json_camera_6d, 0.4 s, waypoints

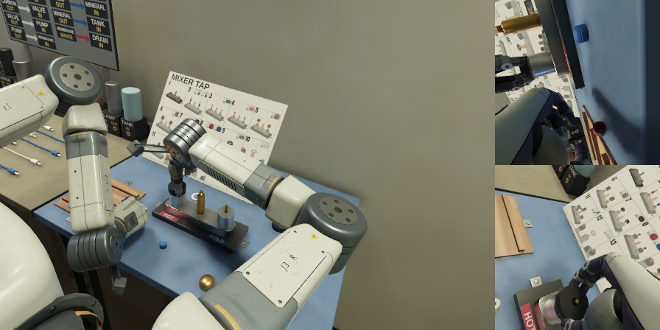R -188 55 763, -12 83 54, -25 -56 79, 37, tips 14 20 124, 24 72 125, 6 71 125, -10 43 56, -22 42 51. L -325 132 727, -67 -1 74, -71 30 -63, 14, tips 18 -26 107, 18 -67 108, 6 -43 74, -10 -40 66, -22 -39 60. Base. Camera 576, 12 -84 -53
{"right": {"position": [-0.188, 0.055, 0.763], "rotation": [-0.961, 0.037, -0.273, -0.247, -0.556, 0.793], "gripper": 0.037, "thumb": [0.014, 0.020, 0.124], "index": [0.024, 0.072, 0.125], "middle": [0.006, 0.071, 0.125], "ring": [-0.010, 0.043, 0.056], "little": [-0.022, 0.042, 0.051]}, "left": {"position": [-0.325, 0.132, 0.727], "rotation": [0.217, 0.954, 0.207, -0.713, 0.300, -0.634], "gripper": 0.014, "thumb": [0.018, -0.026, 0.107], "index": [0.018, -0.067, 0.108], "middle": [0.006, -0.043, 0.074], "ring": [-0.010, -0.040, 0.066], "little": [-0.022, -0.039, 0.060]}, "base": [0.000, 0.000, 0.000]}

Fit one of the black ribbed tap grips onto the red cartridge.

{"right": {"position": [-0.189, 0.067, 0.771], "rotation": [-0.961, 0.037, -0.273, -0.248, -0.551, 0.797], "gripper": 0.022, "thumb": [0.017, 0.053, 0.113], "index": [0.022, 0.054, 0.120], "middle": [0.006, 0.054, 0.119], "ring": [-0.010, 0.043, 0.056], "little": [-0.021, 0.042, 0.051]}, "left": {"position": [-0.325, 0.132, 0.728], "rotation": [0.217, 0.954, 0.206, -0.713, 0.299, -0.635], "gripper": 0.014, "thumb": [0.018, -0.026, 0.107], "index": [0.018, -0.067, 0.108], "middle": [0.006, -0.043, 0.074], "ring": [-0.010, -0.040, 0.066], "little": [-0.021, -0.039, 0.060]}, "base": [0.000, 0.000, 0.000]}
